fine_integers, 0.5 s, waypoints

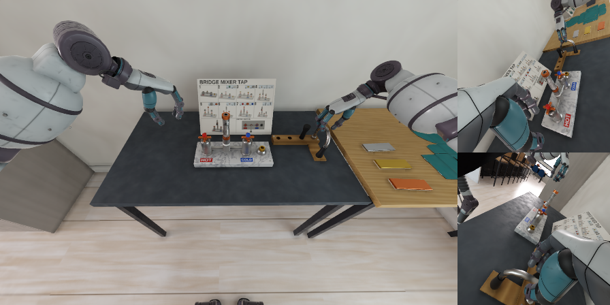R 764 -471 938, 1 0 -100, -1 100 0, 34, tips 21 31 153, 34 85 154, 9 85 155. L 645 212 1084, 0 0 -100, -71 70 0, 40, tips 21 -28 153, 34 -88 155, 9 -88 155. Base. Head 0 50. Camera 204 0 1412, 64 0 -77, 0 -100 0
76413,-47126,93819,-83,31336,52,3417,2122,3063,15304,3381,8515,15428,887,8525,15487,64465,21152,108434,12165,-28944,-65,3980,2131,-2772,15336,3409,-8772,15479,891,-8811,15490,0,0,0,15,8714

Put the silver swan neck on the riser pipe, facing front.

76411,-47099,92535,-82,31327,51,3080,2122,3363,15304,3381,8315,15428,887,8125,15387,64481,21154,108432,12166,-28944,-68,4033,2144,-2722,15312,3407,-8779,15477,889,-8819,15487,6,6,0,15,8720
